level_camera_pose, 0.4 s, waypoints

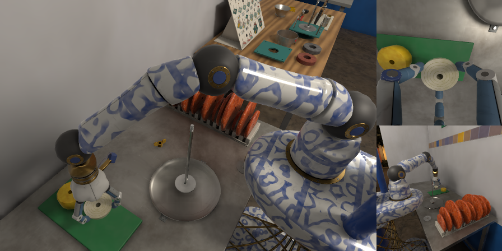R -209 661 324, 0 100 -1, 55 0 -83, 69, tips 0 -41 147, 38 22 147, -37 21 147. Base. Camera 767, 5 71 70, 100 -7 0
R448665331500600499555500417069t500500500i500500500m500500500 B500500500

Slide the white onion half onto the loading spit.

R455643331500600500515500401054t500510498i486492497m513492497
